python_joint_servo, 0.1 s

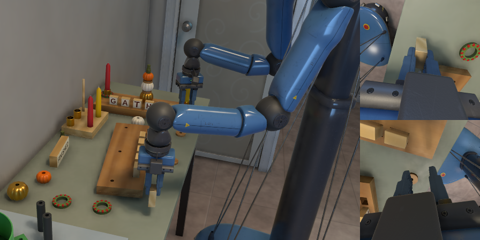R joints 10 -18 120 0 -101 70, 316 -257 102, 0 0 -100, -98 -18 0, 33. L joints 7 12 85 -1 -97 74, 513 270 91, 1 1 -100, 99 -16 1, 19. Torso joints 792. Base. Camera 685 1208 803, -21 -86 -46, -98 18 11
right.servo_j([0.174, -0.322, 2.088, 0.001, -1.763, 1.220])
right.gripper.move(0.033)
left.servo_j([0.118, 0.216, 1.487, -0.014, -1.692, 1.292])
left.gripper.move(0.019)
torso.move(0.792)
base.move(0.000, 0.000, 0.000)

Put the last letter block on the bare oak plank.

right.servo_j([0.173, -0.322, 2.088, 0.001, -1.763, 1.221])
left.servo_j([0.016, 0.185, 1.560, -0.019, -1.730, 1.061])
left.gripper.move(0.013)
